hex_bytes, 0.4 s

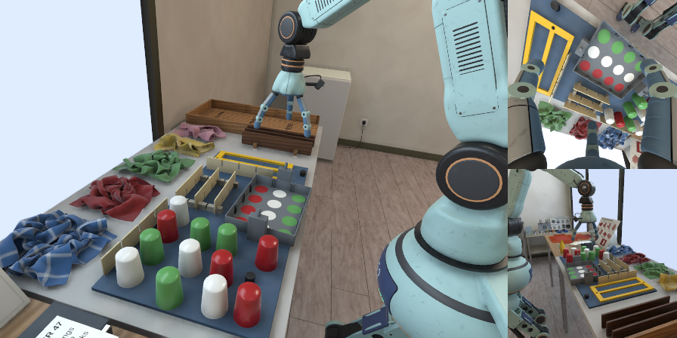R 111 277 809, 0 100 0, -27 0 -96, 142, tips 0 -82 147, 71 41 147, -71 41 147. Base. Camera 1331, 4 47 88, 100 -8 0

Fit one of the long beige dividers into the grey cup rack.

6EF78091A8008008002228008998007807B38008807B3800800800800
